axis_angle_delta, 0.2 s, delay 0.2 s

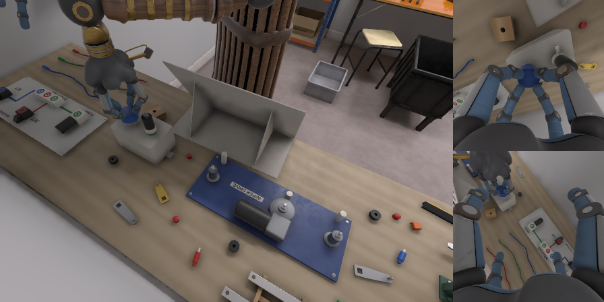R 567 8 337, 12 66 -74, 75 -55 -37, 195, tips 0 -110 179, 109 0 179, 0 109 179, -109 0 179. L 462 257 152, 1 0 -100, -81 59 0, 36, tips 0 29 179, 26 0 177, 0 -26 177, -26 1 177. Base. Camera 430 844 644, -29 -51 -81, -90 44 4

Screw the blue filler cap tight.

right position: 0.0 0.0 0.0; rotation: -0.94 -0.34 0.02 0.1; middle: 0.0 0.0 0.0
left position: 0.0 0.1 -0.8; rotation: 0.00 0.02 -1.00 46.0; gripper: 4.6; thumb: 0.0 0.0 0.0; index: 0.9 0.0 0.5; middle: -0.1 -1.1 0.4; ring: -1.0 -0.2 0.4
base: 0.0 0.0 0.0
